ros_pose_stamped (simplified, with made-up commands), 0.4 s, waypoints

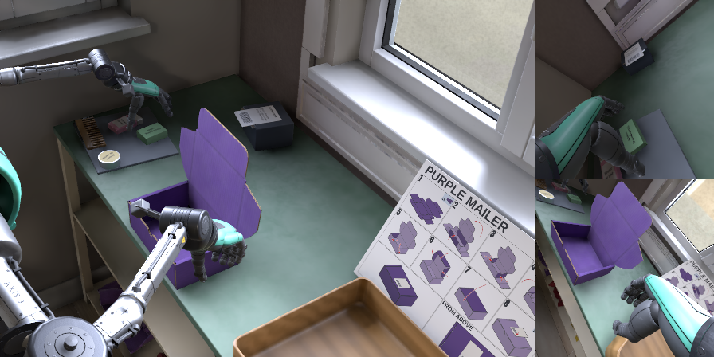R 426 -249 191, 0 -1 -100, 87 50 -1, 40, tips 15 19 124, 21 74 125, 4 74 125, -13 75 122, -28 77 109. L 605 391 88, 4 2 -100, -100 -3 -4, 96, tips 15 12 123, 21 -105 124, 4 -106 125, -13 -107 122, -27 -101 104. Base. Camera -32 -1057 1141, 45 64 -62, 83 -55 5
right_pose: {position: {x: 0.4256, y: -0.2494, z: 0.1912}, orientation: {x: 0.500, y: 0.866, z: -0.004, w: 0.001}}
right_gripper: {position: 0.0402}
right_thumb: {thumb_x: 0.0146, thumb_y: 0.0192, thumb_z: 0.1241}
right_index: {index_x: 0.0208, index_y: 0.0743, index_z: 0.1248}
right_middle: {middle_x: 0.0038, middle_y: 0.0744, middle_z: 0.1251}
right_ring: {ring_x: -0.0130, ring_y: 0.0750, ring_z: 0.1218}
right_little: {little_x: -0.0276, little_y: 0.0769, little_z: 0.1092}
left_pose: {position: {x: 0.6053, y: 0.3911, z: 0.0875}, orientation: {x: -0.719, y: 0.694, z: -0.009, w: 0.021}}
left_gripper: {position: 0.0960}
left_thumb: {thumb_x: 0.0154, thumb_y: 0.0121, thumb_z: 0.1230}
left_index: {index_x: 0.0210, index_y: -0.1053, index_z: 0.1244}
left_middle: {middle_x: 0.0039, middle_y: -0.1061, middle_z: 0.1254}
left_ring: {ring_x: -0.0126, ring_y: -0.1067, ring_z: 0.1220}
left_little: {little_x: -0.0273, little_y: -0.1009, little_z: 0.1041}
base: {forward: 0.0000, left: 0.0000, turn_left: 0.000}

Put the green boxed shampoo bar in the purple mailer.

right_pose: {position: {x: 0.4257, y: -0.2493, z: 0.1910}, orientation: {x: 0.500, y: 0.866, z: -0.004, w: 0.001}}
right_gripper: {position: 0.0406}
right_thumb: {thumb_x: 0.0147, thumb_y: 0.0193, thumb_z: 0.1242}
right_index: {index_x: 0.0208, index_y: 0.0750, index_z: 0.1247}
right_middle: {middle_x: 0.0038, middle_y: 0.0740, middle_z: 0.1250}
right_little: {little_x: -0.0275, little_y: 0.0765, little_z: 0.1091}
left_pose: {position: {x: 0.6185, y: 0.4083, z: 0.0826}, orientation: {x: -0.746, y: 0.666, z: -0.008, w: 0.002}}
left_thumb: {thumb_x: 0.0153, thumb_y: 0.0123, thumb_z: 0.1235}
left_index: {index_x: 0.0209, index_y: -0.1047, index_z: 0.1247}
left_middle: {middle_x: 0.0039, middle_y: -0.1063, middle_z: 0.1254}
left_ring: {ring_x: -0.0126, ring_y: -0.1061, ring_z: 0.1219}
left_little: {little_x: -0.0282, little_y: -0.1041, little_z: 0.1020}
base: {forward: 0.0001, left: 0.0000, turn_left: 0.000}
